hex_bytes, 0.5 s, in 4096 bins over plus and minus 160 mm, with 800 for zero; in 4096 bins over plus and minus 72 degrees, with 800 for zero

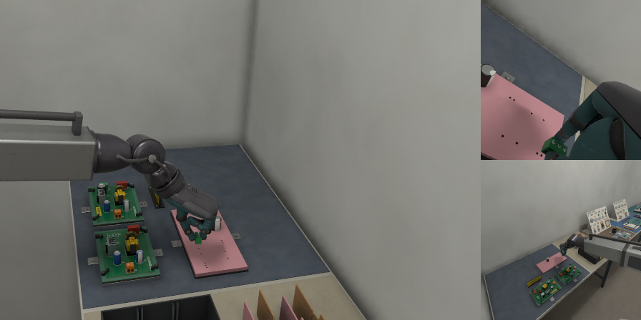R -39 675 973, 0 100 1, 99 0 16, 0, tips 15 38 122, 16 61 122, 7 32 71, -8 29 65, -16 31 57. Base. Camera 758, 3 45 89, 100 -8 0

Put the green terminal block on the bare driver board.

A893527E67ED7F6C90FF7800800800800800800800800800800800800800800800800800800
